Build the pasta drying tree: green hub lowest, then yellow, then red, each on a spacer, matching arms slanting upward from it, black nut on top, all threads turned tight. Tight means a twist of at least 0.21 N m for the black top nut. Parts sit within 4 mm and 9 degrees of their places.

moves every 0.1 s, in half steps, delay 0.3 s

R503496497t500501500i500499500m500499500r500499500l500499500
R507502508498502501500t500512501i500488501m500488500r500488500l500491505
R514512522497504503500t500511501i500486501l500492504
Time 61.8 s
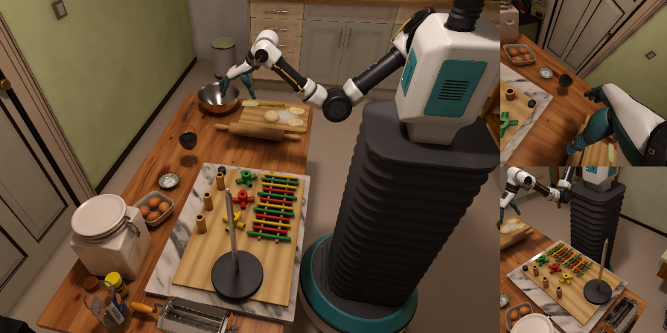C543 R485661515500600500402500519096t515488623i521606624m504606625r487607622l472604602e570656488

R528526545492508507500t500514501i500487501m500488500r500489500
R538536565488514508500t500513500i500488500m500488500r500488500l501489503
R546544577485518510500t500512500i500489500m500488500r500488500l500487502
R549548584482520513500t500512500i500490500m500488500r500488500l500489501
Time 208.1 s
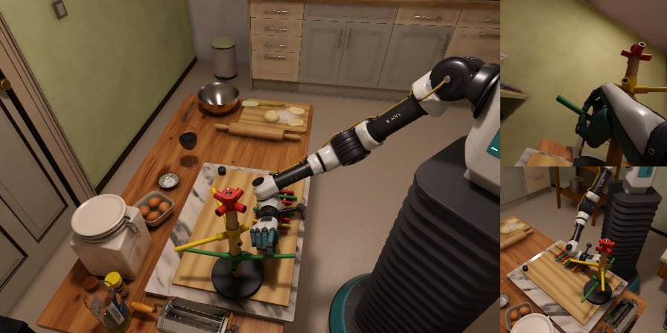C543 R511706370500540408481410461000t519537606i519557608m507545562r490542556l478542551e574664441

R506496500501502502500t500505498i501493497
R505494503t500499500i500501500
R505492506498502501500t500497500i500503500
R509488516t501496500i500505500
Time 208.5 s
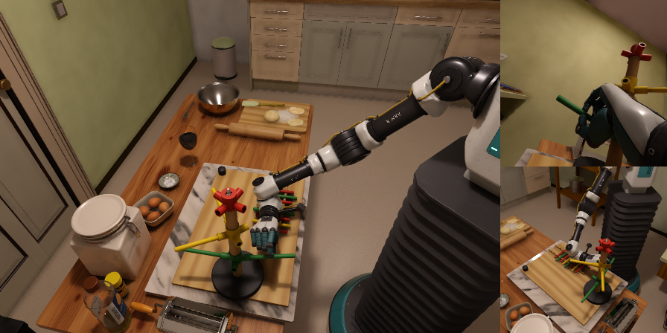C543 R511706370500540408481410461000t519537606i519557608m507545562r490542556l478542551e575664442

R512482529500500500500t500492502i499508500m500499504r500500503l500499503
R517480547507500499500t499495501i499506500m500499506r500499504
R518478561514500501500r500498507l501498506
R520486581521500503500t499500499m500500506
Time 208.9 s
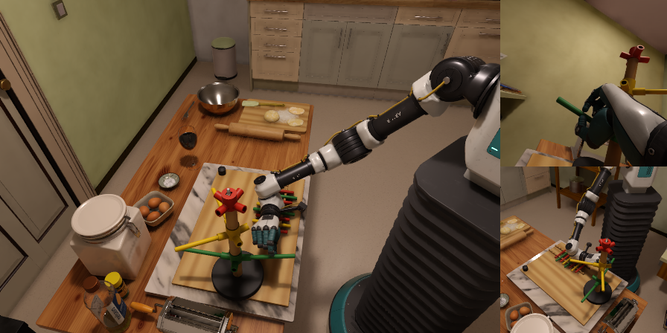C543 R512705372499539408481410462004t519534606i518560608m507545562r490542556l478542551e576664444

R517496596525500502500m500500505r500500504l500500503
R515506603528500502500m500499505r500500502l500500502
R513512603530502501500r500500502l500500502
R510518603530502501500
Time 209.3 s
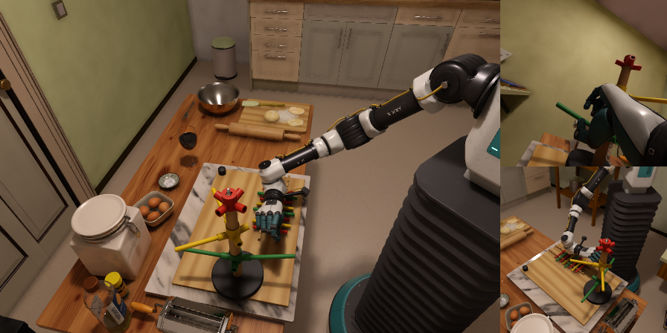C543 R515702385498548412481414453011t518529607i518566608m507544569r490541562l479540557e581661460

R507520603530500501500r500500502
R507524603531500502500
R506526601531502502500
R506528598530502504500
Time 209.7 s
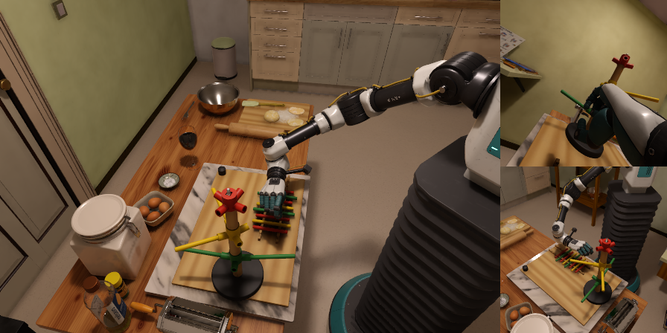C543 R518706407497565424481425437010t518529606i518566608m507543574r490541565l478540559e583649477

R506530598530502504500
R507532597531500502500
R506534595530502501500
R507536587527502500500
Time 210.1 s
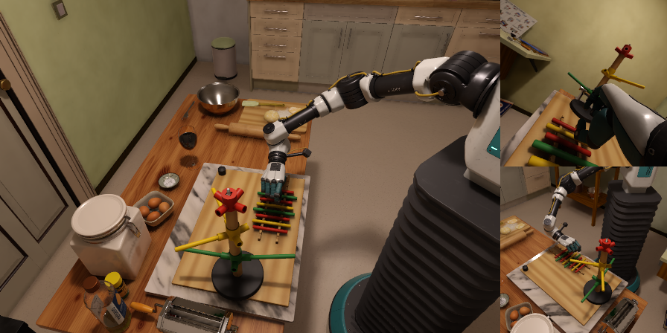C543 R519712429495580440481440422010t518529606i518566608m507543574r490541566l478540559e583639485

R506538574525502502500
R506532553520500501500
R503522531511500501500
R502512514506500500500
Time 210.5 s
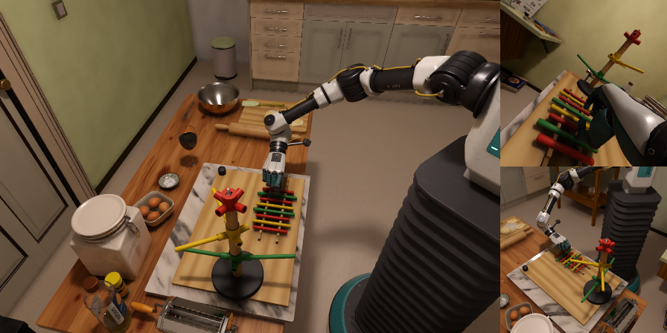C543 R520720450494590457481457412010t518529606i518566608m507543574r490541566l478540559e583635487

hold
R502496499
hold
hold
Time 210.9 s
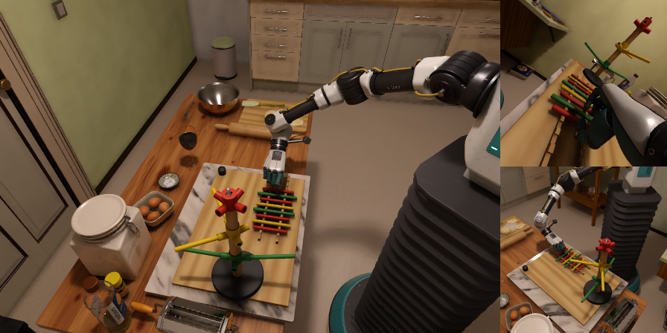C543 R521727459493594466481465408010t518529606i517566608m507543574r490541566l478540559e583637486

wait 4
R499496496
hold
hold
hold
R502512496t500502500i500498499r500500499
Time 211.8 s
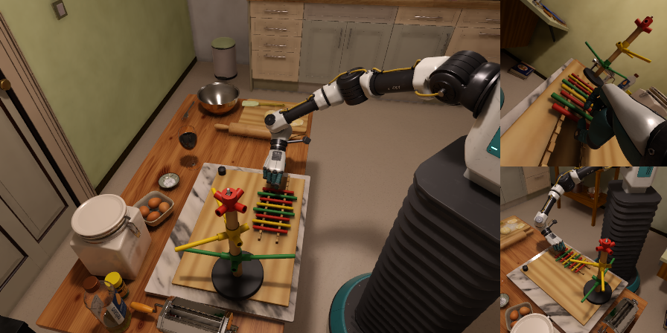C543 R520727459493594466481465408010t518529606i518566608m507543574r490541566l478540559e583637486

R502528493501500502500t500505499i501495498m500500498r500500498l501500499
R502530493t500502499i500498499m499500500r500499500l501499500
R502522496t501504498i501495498m500500498r500500498l501500499
R502510496t500499500i500499500m500500501r500500501l500500501
Rt500502499i500497499m500500499r500500499l500500499
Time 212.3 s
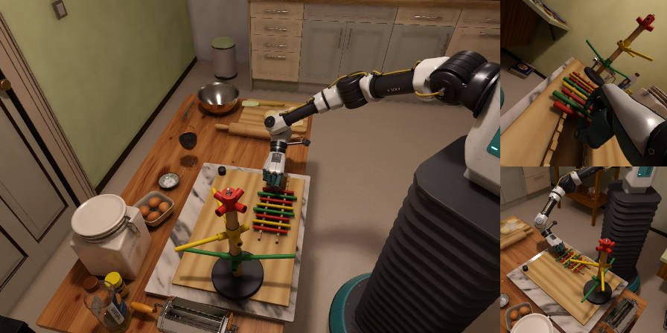C543 R520730459493594466481465408007t518531606i518564607m507543573r490541565l478540559e583641483

Rt499497502i499502502m500500502r500500501l500500501
hold
hold
Ri500501500
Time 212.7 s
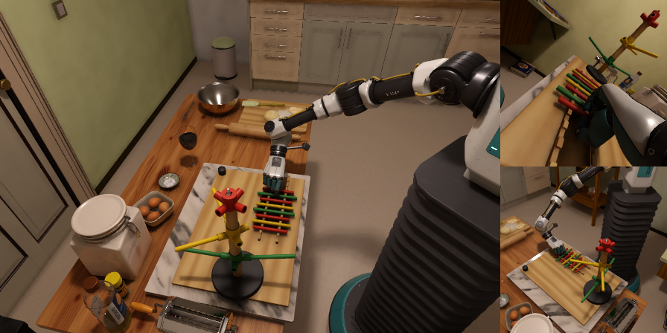C543 R520733458493594466481465408004t518533605i518561606m506543573r490540565l479539559e582644480

Rt500505500i501495500
hold
Ri500495500
Rt500501500i500497500
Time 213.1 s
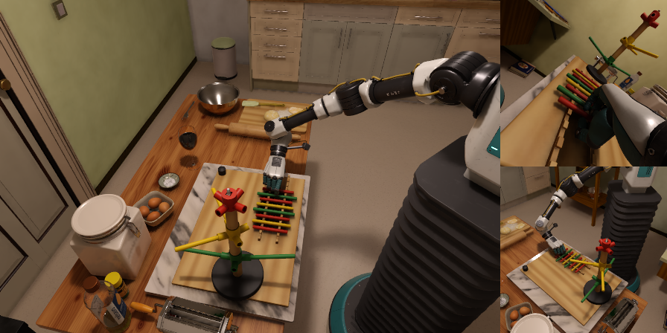C543 R520733458493594466481466408007t517531607i518563608m506543574r490540566l479539559e582644480

Rt500500498i500497498
Rt501502497i501495497m500500497r500500497l500500498
Rt501505496i501494496
R502488499m500500497r500500497l501500497
